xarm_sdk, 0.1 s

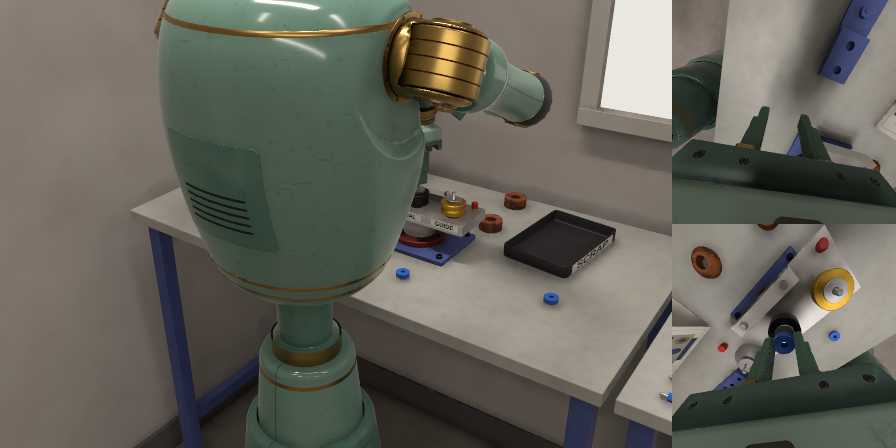R 424 35 163, 0 0 -100, -50 -87 0, 27. L 297 205 111, 0 0 -100, 99 12 0, 40. Base. Camera -816 -722 798, 70 55 -46, 61 -79 -3
right.set_servo_cartesian([424.0, 35.1, 163.2, 180.0, 0.0, -30.1])
right.set_gripper_position(207)
left.set_servo_cartesian([297.0, 204.9, 110.8, 179.9, 0.1, 96.7])
left.set_gripper_position(310)
base.move(0.0, 0.0, 0.0)

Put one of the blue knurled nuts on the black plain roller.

right.set_servo_cartesian([424.2, 34.3, 159.3, 180.0, 0.0, -35.7])
right.set_gripper_position(0)
